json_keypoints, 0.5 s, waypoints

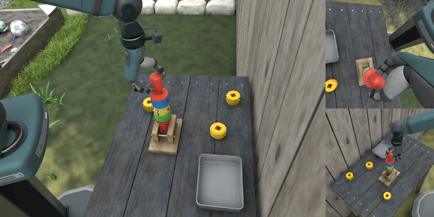R 529 22 1047, 58 15 -80, -78 -20 -59, 38, tips 14 20 124, 21 73 125, 4 74 124. Camera 481 -560 1533, 7 69 -72, 97 -22 -12
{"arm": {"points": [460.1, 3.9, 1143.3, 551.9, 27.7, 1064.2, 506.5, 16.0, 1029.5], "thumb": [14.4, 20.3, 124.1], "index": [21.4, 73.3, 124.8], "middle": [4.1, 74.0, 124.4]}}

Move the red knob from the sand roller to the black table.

{"arm": {"points": [491.6, -41.3, 1142.8, 540.1, 34.1, 1060.2, 521.8, 5.1, 1034.1], "thumb": [18.2, 51.8, 114.1], "index": [20.2, 52.9, 119.1], "middle": [4.1, 63.0, 121.4]}}
